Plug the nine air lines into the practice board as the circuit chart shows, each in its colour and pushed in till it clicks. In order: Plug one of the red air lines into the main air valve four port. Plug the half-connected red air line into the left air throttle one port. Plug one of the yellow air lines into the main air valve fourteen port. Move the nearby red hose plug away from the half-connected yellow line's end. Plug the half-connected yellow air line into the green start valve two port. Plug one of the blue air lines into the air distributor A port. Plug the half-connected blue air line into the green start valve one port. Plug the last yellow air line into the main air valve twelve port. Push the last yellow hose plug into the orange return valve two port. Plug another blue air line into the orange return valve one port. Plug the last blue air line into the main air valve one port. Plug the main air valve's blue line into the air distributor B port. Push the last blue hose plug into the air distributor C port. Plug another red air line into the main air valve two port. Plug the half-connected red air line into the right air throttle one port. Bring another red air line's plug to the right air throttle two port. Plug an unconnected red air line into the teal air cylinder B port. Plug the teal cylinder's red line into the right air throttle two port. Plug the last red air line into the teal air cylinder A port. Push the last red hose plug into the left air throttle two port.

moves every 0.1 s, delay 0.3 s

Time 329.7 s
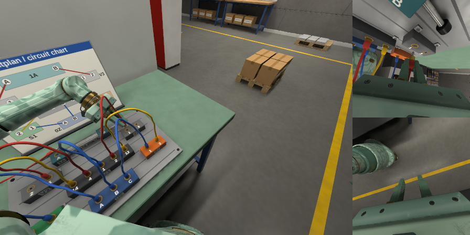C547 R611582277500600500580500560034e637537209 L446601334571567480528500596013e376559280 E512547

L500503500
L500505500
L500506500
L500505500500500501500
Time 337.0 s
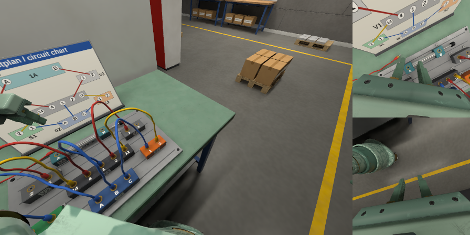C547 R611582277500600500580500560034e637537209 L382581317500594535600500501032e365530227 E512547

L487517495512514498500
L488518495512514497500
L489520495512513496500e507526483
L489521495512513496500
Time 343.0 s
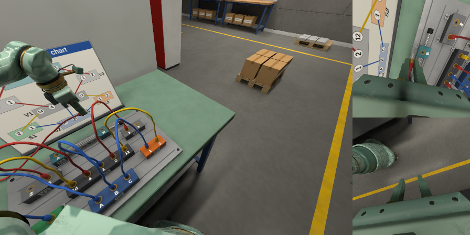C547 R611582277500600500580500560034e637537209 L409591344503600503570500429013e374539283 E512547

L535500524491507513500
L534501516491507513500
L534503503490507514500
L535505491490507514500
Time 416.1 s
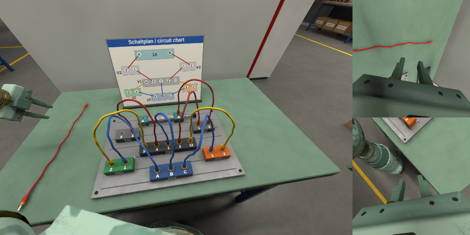C547 R609581278461591516536500593034e635537197 L369592347510585552530448580034e364524250 E512547

L501519551513532535500
L503519541510527531500
L505517533508522526500
L505513524506516521500
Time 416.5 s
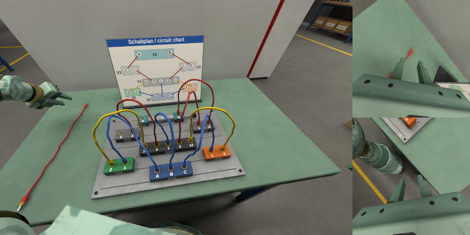C547 R608581278461591515536500593034e635537197 L367600373500575567589470535034e366542266 E512547

L503508515504510514500
L501504507502505507500
hold
hold
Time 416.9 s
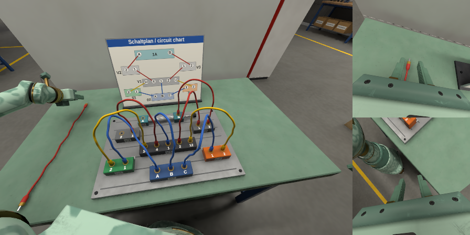C547 R608581278461591515536500593034e635537197 L369606384496568573600498508034e370551274 E512547

L500512499501499500497
L500523500503498501500
L500526500503498500500
L499523499502498500500
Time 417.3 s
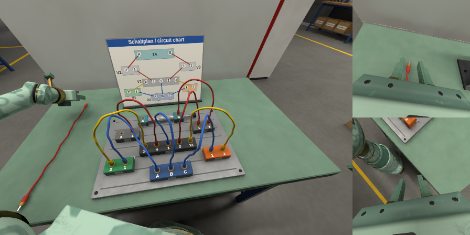C547 R608581278461591515536500593034e635537197 L369609385495567574600500507031e371552275 E512547

L499514499
L500504500
hold
hold
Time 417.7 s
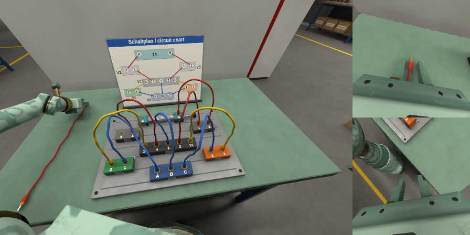C547 R608581278461591515536500593034e635537197 L369619385493565576600500510031e373557276 E512547

hold
hold
hold
L500499500
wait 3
L500501500
L500503500
L500505499
L500505499
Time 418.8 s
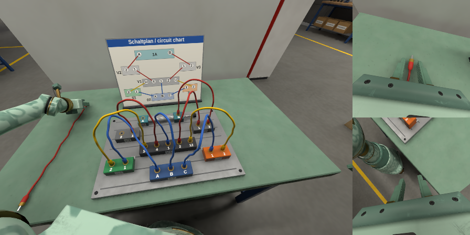C547 R608581278461591515536500593034e635537197 L369618385493565576600500510031e373557276 E512547

L500504500
L500504500
L500505500
L500500500
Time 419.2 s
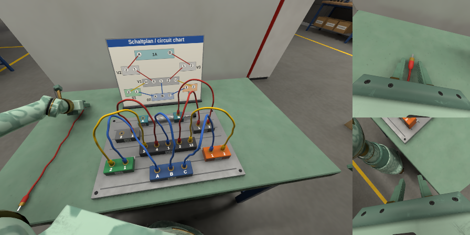C547 R608581278461591515536500593034e635537197 L369621385493565576600500510031e373558276 E512547

hold
hold
hold
hold
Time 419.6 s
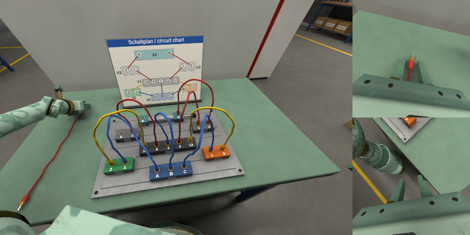C547 R608581278461591515536500593034e635537197 L369621385492564576600500510030e373558276 E512547

hold
L500500499500500500469
hold
hold
L500500500
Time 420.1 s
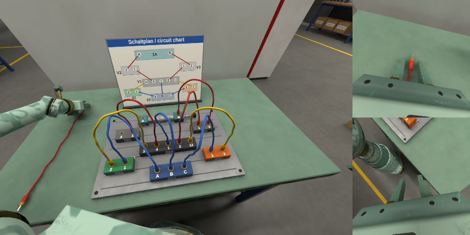C547 R608581278461591515536500593034e635537197 L369621385493564576600500510031e373558276 E512547

hold
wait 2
L500489500495500499500
L501478499490500499500
L507472496487498498500
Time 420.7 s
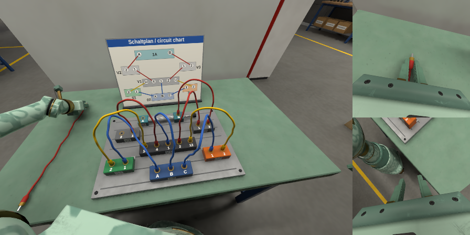C547 R608581278461591515536500593034e635537197 L369621385492564576600500510013e373558276 E512547

L513470493485495497500
L518471491484492497500
L522475489484490498500
L524477489485489497500
